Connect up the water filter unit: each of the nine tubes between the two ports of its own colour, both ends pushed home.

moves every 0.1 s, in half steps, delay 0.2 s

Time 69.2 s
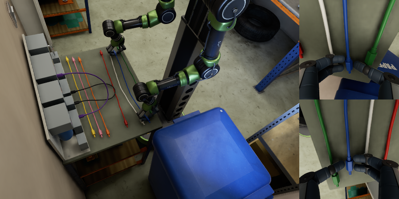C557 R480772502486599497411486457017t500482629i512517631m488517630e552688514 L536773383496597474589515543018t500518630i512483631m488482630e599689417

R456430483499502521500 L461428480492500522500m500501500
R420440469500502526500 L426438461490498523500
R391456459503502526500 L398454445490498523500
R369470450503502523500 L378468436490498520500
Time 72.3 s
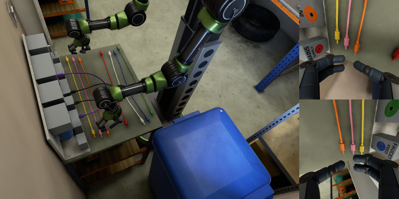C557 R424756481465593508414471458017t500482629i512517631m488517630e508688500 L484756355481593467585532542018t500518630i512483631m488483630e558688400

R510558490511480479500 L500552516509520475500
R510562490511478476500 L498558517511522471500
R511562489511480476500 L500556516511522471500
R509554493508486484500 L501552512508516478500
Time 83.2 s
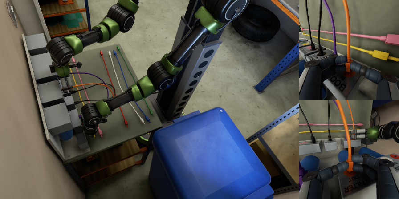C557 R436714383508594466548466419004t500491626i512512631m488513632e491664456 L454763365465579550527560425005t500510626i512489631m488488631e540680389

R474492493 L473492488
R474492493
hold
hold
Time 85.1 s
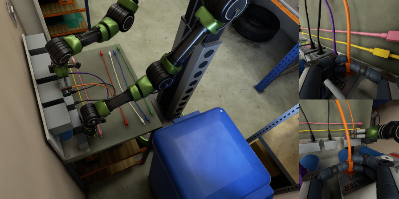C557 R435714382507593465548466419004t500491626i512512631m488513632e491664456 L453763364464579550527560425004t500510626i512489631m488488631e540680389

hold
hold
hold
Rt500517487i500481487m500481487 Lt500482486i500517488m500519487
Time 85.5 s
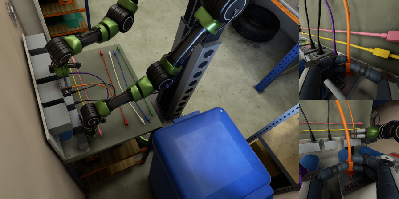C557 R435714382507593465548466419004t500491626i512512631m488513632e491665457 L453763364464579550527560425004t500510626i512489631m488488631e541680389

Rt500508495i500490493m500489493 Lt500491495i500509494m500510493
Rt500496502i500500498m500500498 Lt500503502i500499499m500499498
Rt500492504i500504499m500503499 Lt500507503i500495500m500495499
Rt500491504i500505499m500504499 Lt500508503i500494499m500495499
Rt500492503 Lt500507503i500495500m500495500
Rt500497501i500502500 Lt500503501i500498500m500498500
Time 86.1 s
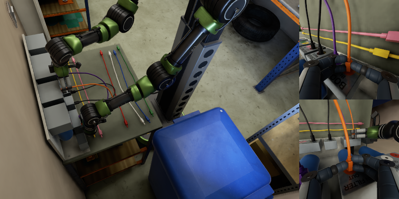C557 R435714382507593465548466419011t500486628i512514630m488514631e491665457 L454763364464579550527560425011t500514628i512486630m488486630e541680389

hold
Rt500501500 Lt500499500m500501500
Rm500499500
hold
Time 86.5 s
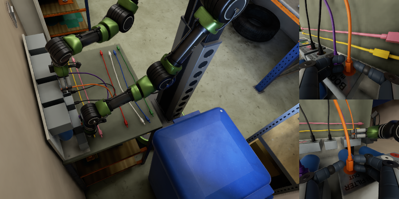C557 R435714382507593465547466419017t500482630i512517630m488517631e491665457 L454763364464579550527560425018t500518630i512483630m488483630e541680389

hold
R505490506498500501500 L506492498
R508476514497500502500 L513482494
R516462530494502505500 L529470492500498500500
R530452551487506510500 L549460494500494500500
R534452570480514513500 L560460496499484496500
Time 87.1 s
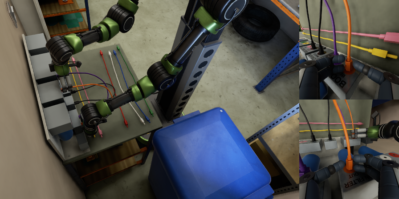C557 R435711384506593464548465419017t500482630i512517630m488516631e492667458 L455761363464579550527560425017t500518630i512483630m488484630e543681390

R533458584475522517500 L560466499498472494500
R527464593471530518500 L552474502497464492500
R521466598469534519500 L545480503495458491500
R518470600469536519500 L542482502495458491500
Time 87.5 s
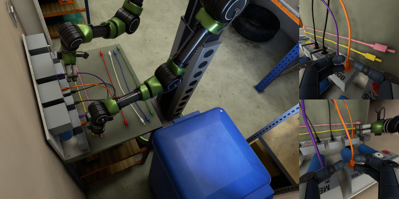C557 R440704395494588453543459419017t500482630i512517630m488516631e501678471 L464756362460580544538558428017t500518630i512483630m488484630e553686394

R516470604471538518500 L541482503495456491500
R509478612474540515500 L542482502495456491500
R500486620479544512500 L542482502495456491500
R486498628485546507500 L544482501495456491500
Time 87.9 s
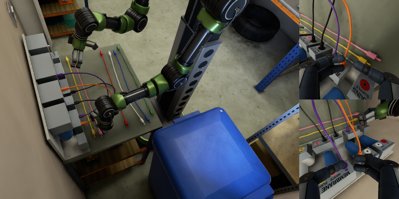C557 R442699411475578442530450419017t500482630i512517630m488516631e512687487 L470753362455583532557554438017t500518630i512483630m488484630e560688399

R471510632491548505500 L542482502495456491500
R460520633497550500500 L541482501495456491500
R451528632500550497500 L538482500495456491500
R449534632501550494500 L536486500497456490500
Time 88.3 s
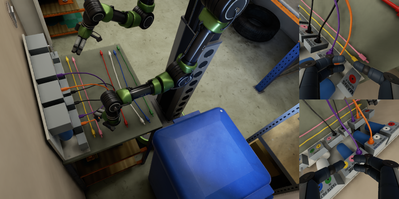C557 R438700431458573446511445417017t500482630i512517630m488516631e519690499 L477750362453586518573550453017t500518630i512483630m488484630e566690402

R446536632502550493500 L530488499497456490500
R445540630502550493500 L523492497497456490500
R445542627502550493500 L516496495495456491500
R449550619502550493500 L508502494495456491500
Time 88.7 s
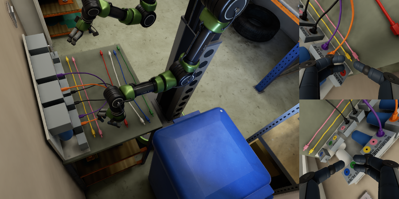C557 R428706453447575459486445418017t500482630i512517630m488516631e521690503 L482749362455589505585545472017t500518630i512483630m488484630e569690404

R453560608502550493500 L498506491495456491500
R458572592503550490500 L491510489495456491500
R463582575504550486500 L486512488494456489500
R471594556504550482500 L482514486494456489500
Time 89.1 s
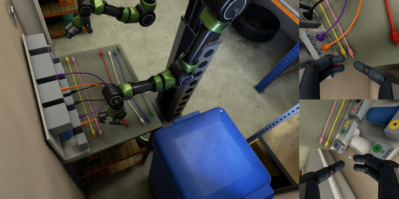C557 R420715471442577475462447424017t500482630i512517630m488516631e521690505 L482749360460591492591540492017t500518630i512483630m488484630e566690404

R477604539504548479500 L480516488495456491500
R484612525504546476500 L479516486495456491500
R488616514505544473500 L479516486495456491500
R491614507506542472500 L479516486495458491500
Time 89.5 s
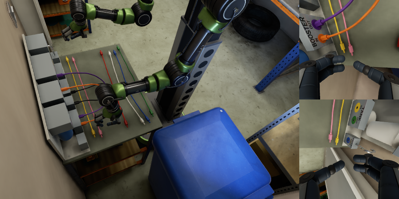C557 R415731479446584492438454437017t500482630i512517630m488516630e514690503 L479752357468593480593535514017t500518630i512483630m488484630e560688401

R492610503506540469500 L479516486495458491500
R494594502506534469500 L483514488497464492500
R496574501506526472500 L485510491498470494500
R500548500505518481500 L492506493499478496500
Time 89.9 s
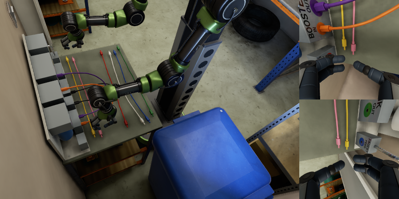C557 R414750480460591506419467452017t500482630i512517630m488516630e503686499 L476755355479594472589531534017t500518630i512483630m488484630e551686398

R501524502
hold
hold
hold
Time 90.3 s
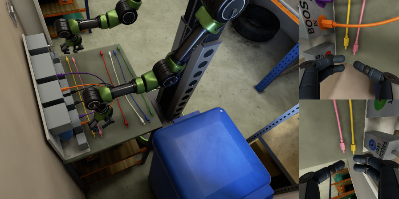C557 R414756480468594511413475458017t500482630i512517630m488516630e496684496 L475756354483594470586529543017t500518630i512483630m488484630e548685397

hold
L500500500
hold
hold
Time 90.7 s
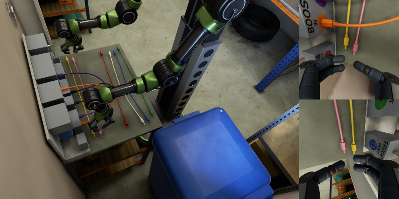C557 R414756480468594511413475458017t500482630i512517630m488516630e496684496 L475756354483594470586529543017t500518630i512483630m488484630e548685397

R503498500
hold
hold
hold
R502500499
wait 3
R505510496501498494500t500498500i500502500m500503500 L500508503500502497500t500502500i500498500m500497500
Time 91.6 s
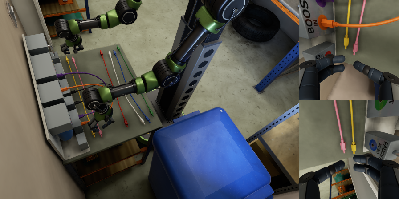C557 R414756480468594511413476458017t500482630i512517630m488516630e496684496 L475756354483594470586529543017t500518630i512483630m488484630e548685397

R508524494503494490500 L499520506503504490500
R511546489506490485500 L500538510505508483500m500498500
R514562486508488481500 L500550513507512477500
R514568486508488481500 L500558516509514475500
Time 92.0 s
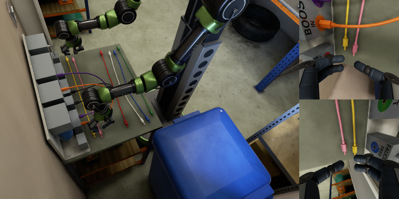C557 R414760479472595511413480455021t500480630i512519630m488519631e493682495 L475759355487595471588525541021t500520630i512481630m488481630e545683396

R514564489506490482500 L500558516509514475500
R511552494503492488500 L501552512506510482500
R508540497 L505542509504506489500
R506524501500498497500 L511530507
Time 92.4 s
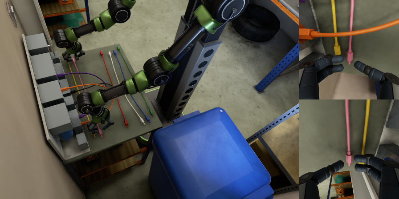C557 R416770477481597514414490449021t500480630i512519630m488519631e485677490 L474768357497597476593511535022t500520630i512481630m488481631e534678393

L516518508
L522510508
R503500500 L522504508
L514504504
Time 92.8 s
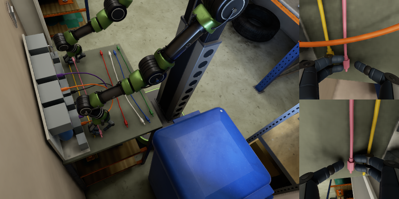C557 R417773477482597514415492449020t500481629i512519630m488519631e482675489 L476772358499597477593509535022t500520630i512481630m488481631e532676392

Rt500498501 L506506501
hold
Li500500501
Rt500498501 Lt500501500
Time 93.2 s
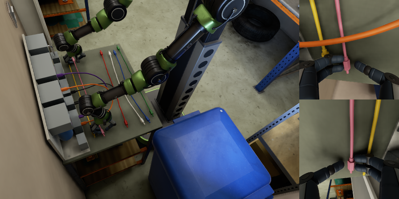C557 R417773477482597514415492449021t500481629i512519630m488519631e482675489 L477773358499597477593509535022t500519629i512481630m488481631e533677392

L500500500
Rt500497501
Lt500501501
hold
hold
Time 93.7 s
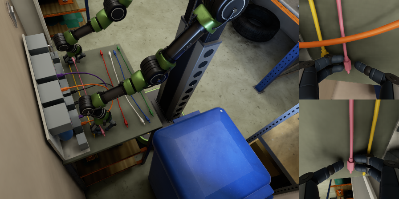C557 R417773477482597514415492449021t500480629i512519630m488519631e482675489 L477773358499597477593509535022t500520629i512481631m488481631e533677392

R503500500t500504501i500495500m500495500 L500500500t500496501i500506500m500505500
R500500500 L497500500
Rt500504500i500495500m500495500 Lt500496500i500506499m500505500
Rt500505500i500495500m500495500 Lt500495500i500506499m500505500
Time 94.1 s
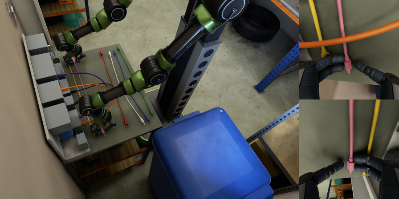C557 R417773477482597514415492449016t500482629i512516631m488516631e481675489 L477773358499597477593509535016t500517629i512484631m488484631e533677392

Rt500505500i500495500m500495500 Lt500495500i500506499m500505500
Rt500505500i500495500m500495500 L500500500t500501500i500500499m500505500
Rt500505497i500496498m500496498 Lt500499500i500501500m500501500
Rt500515490i500488493m500488493 Lt500496498i500503498m500502498
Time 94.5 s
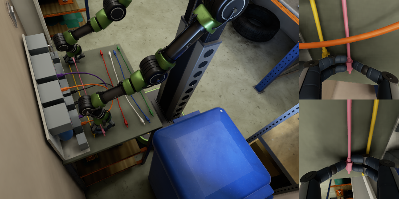C557 R416773477482597514415491449009t500486630i512512631m488512631e481675489 L477773358499597477593509535010t500515630i512488631m488488631e532676392

R501492502500500503500t500523481i500481488m500481487 L501490502498500501500
R503480500498500504500t500524479i500480486m500479486 L501480502498500504500
R503470500497498505500t500521482 L501468502497502505500
R506464501497498505500t500520484 L502466503498502507500
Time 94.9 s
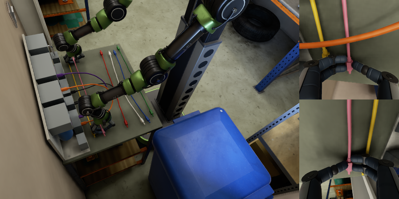C557 R416773477481597514415490449004t500491626i512511631m488513631e483676489 L477773358499597476593510535009t500514629i512488631m488488631e533677393

R506472501 L504472502t500496498i500504498m500504498
hold
Lt500495497i500505497m500505497
L500498500
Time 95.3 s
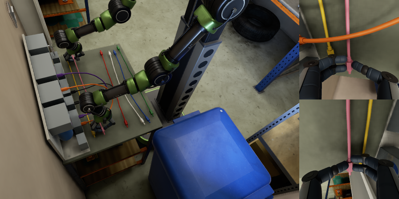C557 R416768477479597512415488448004t500491626i512511631m488513631e488679491 L477768359496597476593513534009t500514629i512488631m488488631e538680395

Lt500494496i500506497
hold
R513496507498500501500 L512498506500500503500t500493496i500507497m500506497
R534494517494500502500 L531496514502500506500
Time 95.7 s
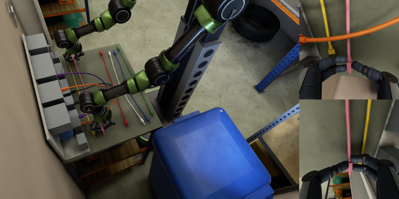C557 R416768476479597512415488448004t500491626i512511631m488513631e488679491 L476768358496597476593513534008t500513628i512488630m488488630e538680395

R562492530490498500500 L558494528504502512500
R593488544486498501500 L586488542506502518500t500492495i500508496m500507496
R617484555480496500500 L609484551509504521500
R632482561478496502500 L621482557510504523500
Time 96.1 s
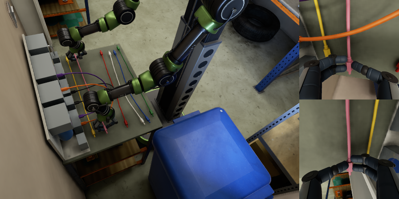C557 R423767480478597508416485448004t500491626i512511631m488513631e498685497 L483768362491597477593517533008t500513628i512488631m488488630e550686399

R637478560478494502500 L625478562510506520500t500491495i500509495m500508495
R636470556480490503500 L621472563510510520500
R620454546481482508500 L603454559505518519500t500490495m500509495
R595430527484472512500 L575432553498530520500
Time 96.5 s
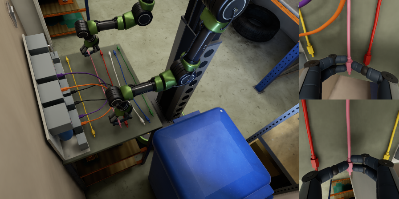C557 R445764489477597495418478448004t500491626i512511631m488513631e524691507 L502764372479596483591526532007t500512627i512488631m488488630e576691408

R570412508489464519500 L548412548492538519500t500489494i500510494m500510494
R553400496493458521500 L531402542488544520500
R543402489493454521500 L518400542486544518500
R536412484492452519500 L509404544485546520500t500488493i500512494m500511494
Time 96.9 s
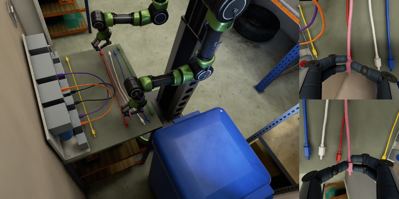C557 R458752492471594483430467436004t500491626i512511631m488513631e544690513 L512752380466593486592536514006t500512627i512488631m488488631e595690416

R531430478492452516500 L498410550486546518500
R527450473491452512500 L487420558488546517500t500488492i500512493m500512493
R524468469492450506500 L479428564490546516500t500487492i500513492m500513492
R520480464492450503500 L472436571491546515500
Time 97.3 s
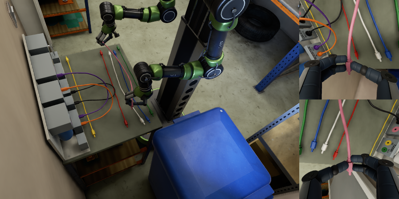C557 R463740489469591471452459422004t500491626i512511631m488513631e554688516 L512737387453588489588545488006t500511627i512488631m488488631e605687416

R519488462493448501500 L467440572491546515500
R516492459490448500500 L466442573492546516500t500487491i500514491m500515491
R511498456489448499500 L458442573491546517500
R505504448489450499500 L449444571491546517500
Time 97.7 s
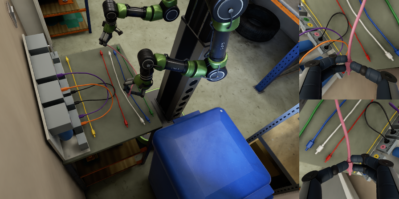C557 R466737483477589460476455414004t500491626i512511631m488513631e556687518 L506727399445583497578551464005t500510626i512489631m488488631e608687412

R495512438490450497500 L433444570491546517500t500486490i500515490
R483522427489450496500 L414444568491544515500t500485490m500516490
R470532414489452493500 L395444564489544511500
R459542405489454493500 L381448558488540507500i500516490m500517490
